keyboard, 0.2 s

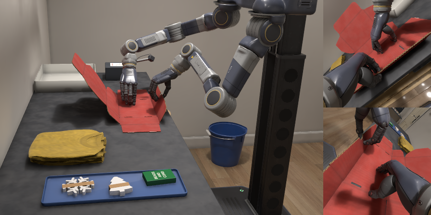R -115 557 1686, 0 100 1, 8 1 -100, 72, tips 15 7 125, 20 94 128, 4 94 125, -12 97 121, -28 97 106. L 5 522 1609, -6 100 0, 100 6 3, 7, tips 15 -36 122, 21 -57 124, 4 -60 124, -13 -62 121, -28 -64 109. Base. Camera 1355, 1 33 94, 100 -3 0

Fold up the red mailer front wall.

R> z9 L> z8 thumb 0 3 1 index 0 -3 1 middle 0 -2 1
